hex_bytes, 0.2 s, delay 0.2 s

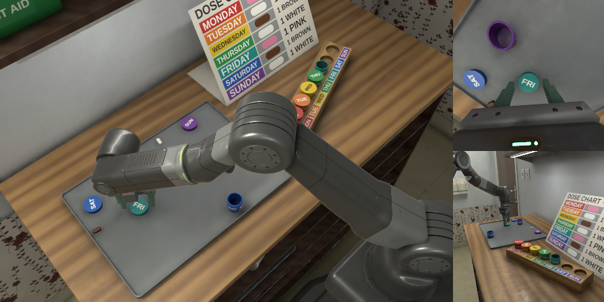R -238 981 549, 0 100 0, 100 0 8, 60. Base. Camera 1856, -1 81 58, 100 2 0

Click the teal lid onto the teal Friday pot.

8027FC80E800800800737800800800
